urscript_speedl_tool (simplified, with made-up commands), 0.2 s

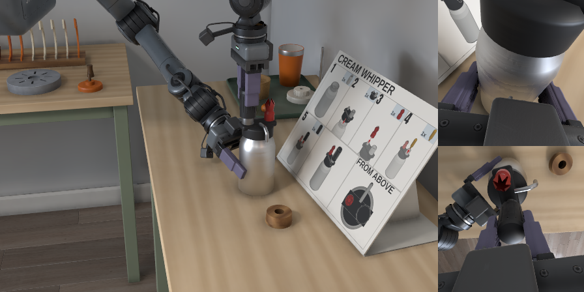R 61 472 1165, 0 100 0, 29 0 -96, 34. L 82 642 1176, 59 40 -70, -77 0 -64, 78. Base. Camera 1549, 0 45 89, 100 0 0

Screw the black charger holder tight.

right: speedl(in_tool([-0.001, -0.001, 0.001, -0.01, 0.00, 2.07]), a=5)
right: rq_move(135)
left: speedl(in_tool([0.000, 0.000, 0.000, 0.00, 0.00, 0.00]), a=5)
left: rq_move(69)
set_base([0.000, 0.000, 0.00])
